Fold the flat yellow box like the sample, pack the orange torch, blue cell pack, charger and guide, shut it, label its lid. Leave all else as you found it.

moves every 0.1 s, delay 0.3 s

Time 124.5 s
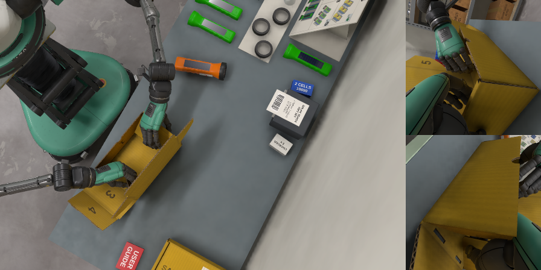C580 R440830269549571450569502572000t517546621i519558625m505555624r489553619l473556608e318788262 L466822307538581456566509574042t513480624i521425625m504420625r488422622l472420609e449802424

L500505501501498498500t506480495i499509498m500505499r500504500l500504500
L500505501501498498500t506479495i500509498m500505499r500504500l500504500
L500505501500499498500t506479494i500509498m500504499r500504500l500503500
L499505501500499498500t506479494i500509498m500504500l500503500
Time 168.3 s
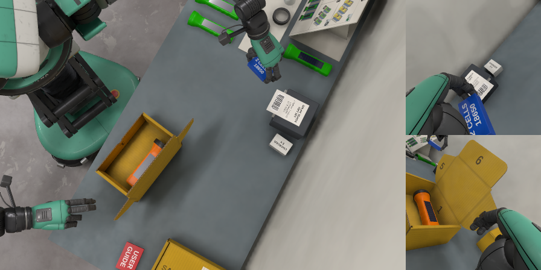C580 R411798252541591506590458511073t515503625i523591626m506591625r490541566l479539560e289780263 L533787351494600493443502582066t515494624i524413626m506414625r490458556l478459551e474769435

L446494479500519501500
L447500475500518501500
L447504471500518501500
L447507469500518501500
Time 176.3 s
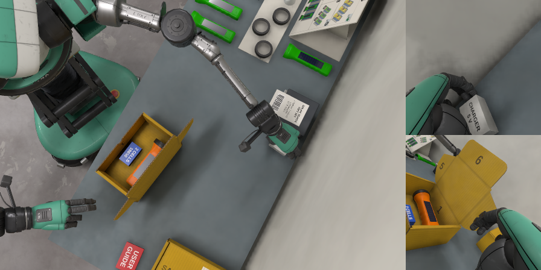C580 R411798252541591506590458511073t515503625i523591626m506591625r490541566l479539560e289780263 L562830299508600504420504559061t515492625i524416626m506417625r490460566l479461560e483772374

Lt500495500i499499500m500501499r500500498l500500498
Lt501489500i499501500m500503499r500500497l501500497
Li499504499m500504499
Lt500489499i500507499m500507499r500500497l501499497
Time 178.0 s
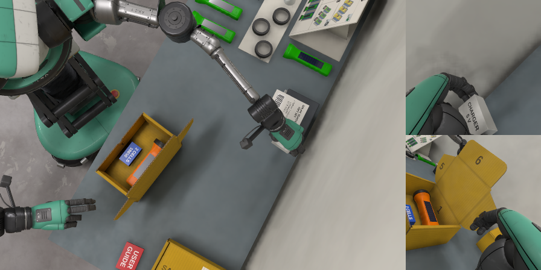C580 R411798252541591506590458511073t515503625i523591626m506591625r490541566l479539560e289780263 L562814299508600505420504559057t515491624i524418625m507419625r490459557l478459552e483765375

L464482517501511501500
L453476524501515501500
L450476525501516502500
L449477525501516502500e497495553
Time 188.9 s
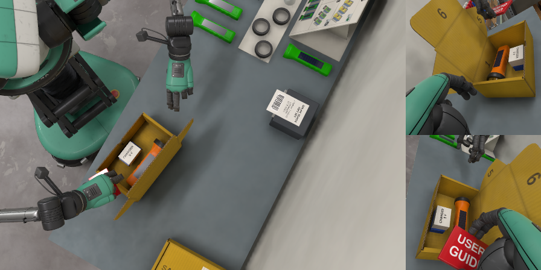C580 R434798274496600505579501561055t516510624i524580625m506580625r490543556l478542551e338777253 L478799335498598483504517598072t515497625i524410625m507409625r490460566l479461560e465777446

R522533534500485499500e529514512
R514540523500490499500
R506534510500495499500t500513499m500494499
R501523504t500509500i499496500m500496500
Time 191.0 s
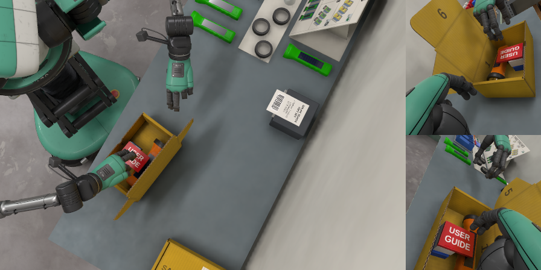C580 R434804279511599509578486560073t515503624i524591626m506591625r490541563l479539557e332785253 L478799335498598483504518598072t515497625i524410625m507409625r490460566l479461560e465776446

R475493473504518491500e450497506
R472493470504518491500e448494509
R469493466504517491500e448492513
R467494464504517491500
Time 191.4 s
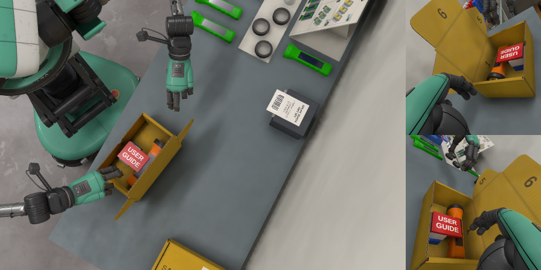C580 R425801268526596510588472539073t515503624i524591626m506591625r490541566l478539559e313786254 L478799335498598482504518598072t515497625i524410625m507409625r490460566l479461560e465777446

R468494465504516492500
R478497477503511495500
L500500500
hold
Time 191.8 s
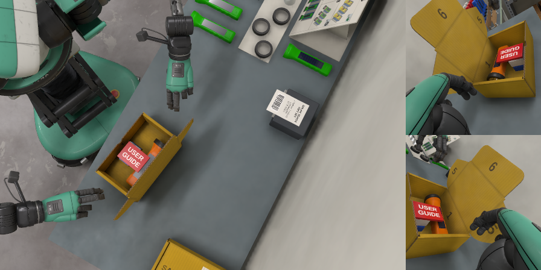C580 R412798253541591507590459513073t515503624i524591626m506591625r490541566l478539559e292782261 L478799335498598482504518598072t515497625i524410625m507409625r490460566l479461560e465777446

hold
hold
hold
hold
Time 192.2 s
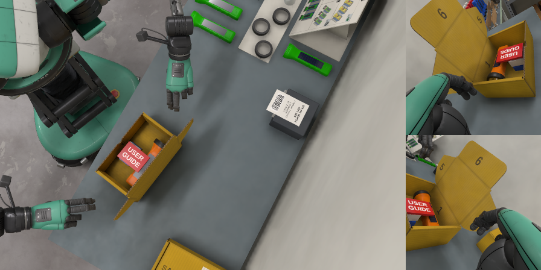C580 R411798252541591507590458512073t515503624i524591626m506591625r490541566l478539559e290781263 L478799335498598483504517598072t515497625i524410625m507409625r490460566l479461560e465777446

R500499499 L501500498 B499499501
R500499498500501500500 L502500495500501500500 B498498504
R499499496 L503499493 B496497507
R498500495500502500500 L504499490500502500500 B494496510
R498500493500503500500 L505500488500503500500 B492494512
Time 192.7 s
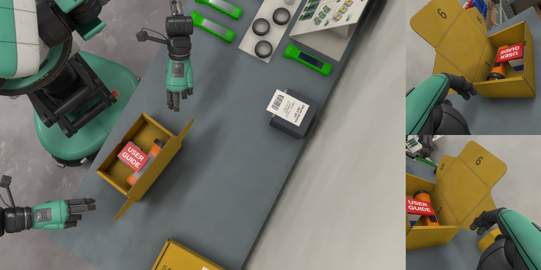C580 R411798252541591507590458512073t515503624i524591626m506591625r490541566l478539559e290781262 L479800335498598483504517598072t515497625i524410625m507409625r490460566l479461560e465776446

R498500492500503500500 L507500485500503500500 B491492515
R497499491500503500500 L507499483500503500500 B489491517
R497500490500504500500 L508499480500504500500 B488491518
R497499489500505499500 L509499479500504500500 B488491520
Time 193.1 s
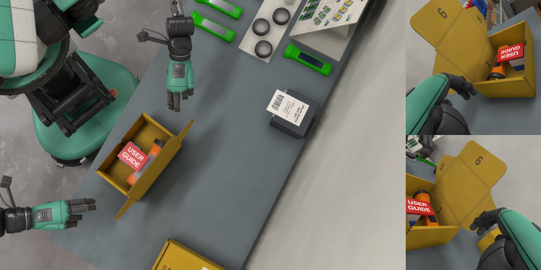C580 R411798252541591507590458511073t515503624i524591626m506591625r490541566l478539559e289781261 L479800335498598483504517598072t515497625i524410625m507409625r490460566l479461560e463773446

R497499489500505499500 L510499479499504500500 B487490521
R498500488500504500500 L511500477499504499500 B487489522
R498500488500504500500 L510500477500504499500 B486489522
R497499488500504500500 L509499477500504499500 B487489522
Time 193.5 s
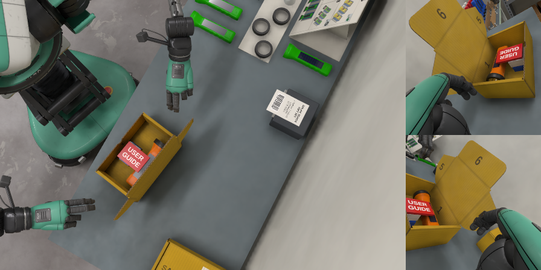C580 R411797252542591507590458511073t515503624i524591626m506591625r490541566l478539559e288780260 L479799335498599483504517598072t515497625i524410625m507409625r490460566l479461560e460769445

R497500488500504500500 L509500478500504500500 B487490521
R497500490500504500500 L509500480499504500500 B488490520
R498500490500504500500 L509500481500504500500 B488491519
R498500491499504500500 L508500483500504500500e510491482 B489491517
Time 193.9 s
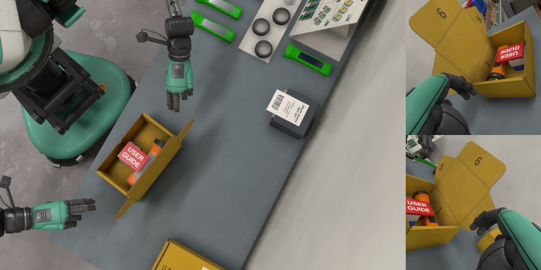C580 R411797252542591507590458511073t515503624i524591626m506591625r490541566l478539559e288780257 L478799335498599483504517598072t515497625i524410625m507409625r490460566l479461560e455766444

R498500491500503500500 L506499484500503500500 B490493515
R498500493500502500500 L506499487499502500500 B492494513
R500500495500502500500 L505500490 B494495511
R500499497 L504500493500501500500 B496496507
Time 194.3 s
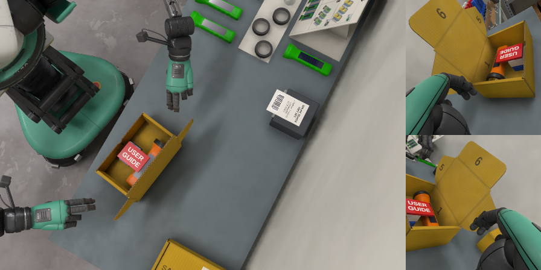C580 R411798252542591506590458511073t515503624i524591626m506591625r490541566l478539559e287779256 L478799335498599483505517598072t515497625i524410625m507409625r490460566l479461560e450763442

R500500498500501500500 L502500495 B497498504
L501500498500501500500
hold
hold
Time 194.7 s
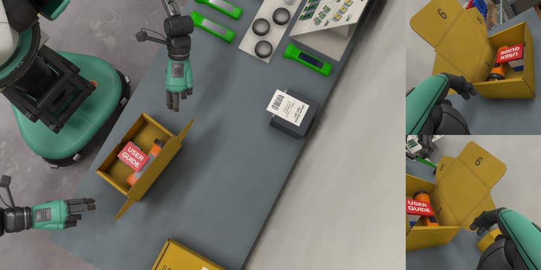C580 R411798252542591507590458512073t515503624i524591626m506591625r490541566l478539559e287779255 L478799335498599483504517598072t515497625i524410625m507409625r490460566l479461560e448762442

hold
hold
hold
R500499500
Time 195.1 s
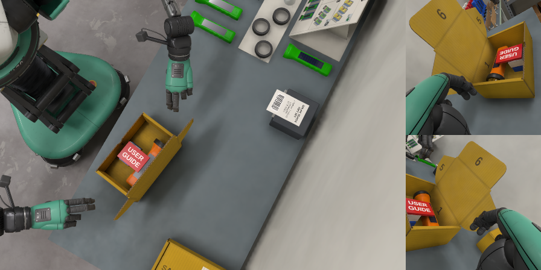C580 R411798252542591507590458511073t515503624i524591626m506591625r490541566l478539559e287779255 L478799335498598483504517598072t515497625i524410625m507409625r490460566l479461560e448762442

R500499500
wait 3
Le501508499
Le502514499
Le502517499
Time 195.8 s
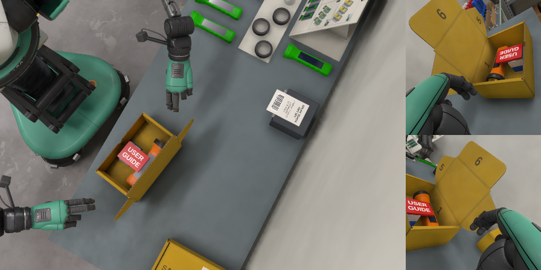C580 R411798252542591507590458511073t515503624i524591626m506591625r490541566l478539559e287779255 L478799335498598483504517598072t515497625i524410625m507409625r490460566l479461560e448762442

Le502517498
Le502517498
Le502517497
Le501518498
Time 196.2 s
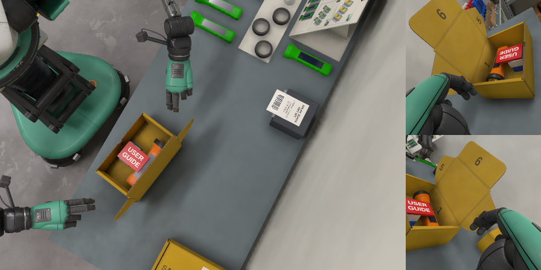C580 R411797252542591506590458511073t515503624i524591626m506591625r490541566l478539559e287779255 L478799335498598483504517598072t515497625i524410625m507409625r490460566l479461560e448768441

Le501518496
Le501519495
Le501519494
Le500520494
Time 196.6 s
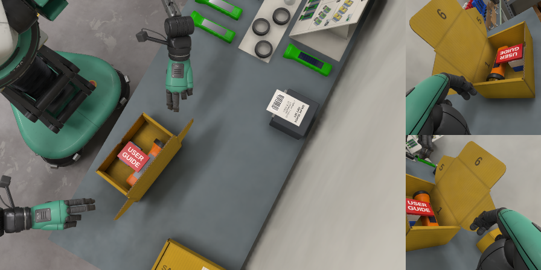C580 R411798252542591507590458511073t515503624i524591626m506591625r490541566l478539559e287779255 L478799335498599483505517598072t515497625i524410625m507409625r490460566l479461560e449775440

L500500500500500501500e500522492
L500500500e500523491
Le499525489
Le499523489
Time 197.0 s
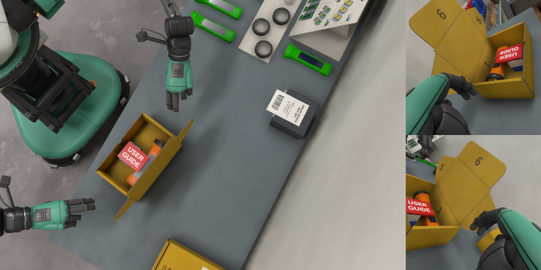C580 R411798252542591507590458511073t515503624i524591626m506591625r490541566l478539559e287779255 L478799335498598483504517598072t515497625i524410625m507409625r490460566l479461560e449783438

hold
L499500500500500500500
hold
hold
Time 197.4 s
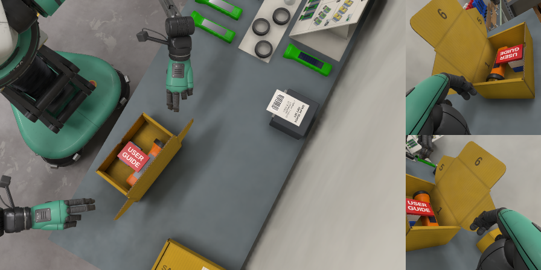C580 R411798252542591507590458511073t515503624i524591626m506591625r490541566l478539559e287779255 L478800335497598483505517598072t515497625i524410625m507409625r490460566l479461560e449792434

L500500501
R501498501499500500500t500502500i500498500m500497500 L501498500499499499500t500503500i500497500m500497500
R509486505493497497500t500504500i500496500m500495500 L507491498495494498500t500509500i500491500m500492500
R518473511486495494500t500504500i500496500m500495500 L514482496490489496500t500514499i500490500m500487500
R523465514482493493500t500504500i500496500m500496500 L519477495488487495500t500512499i500492500m500488500
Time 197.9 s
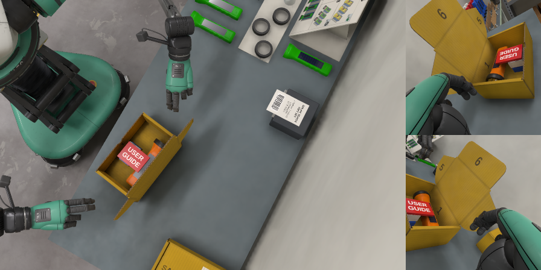C580 R411797252542591506590458511072t515503624i524590626m506590625r490541566l478539559e287779255 L478799335498598482504518598073t515497625i524409625m507409625r490460566l479461560e449791434

R523464515481493493500t500505500i500498500 L519476494487487495500i500494499
R523465513482493493500t501515499i499493500m500493499r500500498l501500498 L517478494487486495500i500496499
R524466512482493493500t500502500i500499500m500498500r500499500l501500500 L514481494487486495500
R525467511482493493500t500497500m500501500 L509487494487486494500
